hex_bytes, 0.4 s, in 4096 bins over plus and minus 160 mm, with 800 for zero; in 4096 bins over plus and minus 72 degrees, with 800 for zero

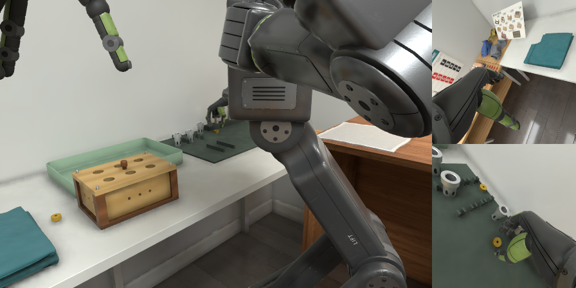R -10 384 1460, 0 100 0, -91 0 42, 37, tips 15 21 125, 24 72 125, 6 72 125, -10 40 66, -21 39 60. L -157 17 332, 1 100 0, 99 -1 12, 96, tips 15 12 123, 21 -106 124, 4 -106 125, -13 -107 122, -28 -104 102. Base. Camera 1192, -1 31 95, 100 3 0

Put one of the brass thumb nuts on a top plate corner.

80180C91880B8138019E8800800800800800800800800800800800800800800800800800800800800800000800800800800800800800800800800800800800800800800800800
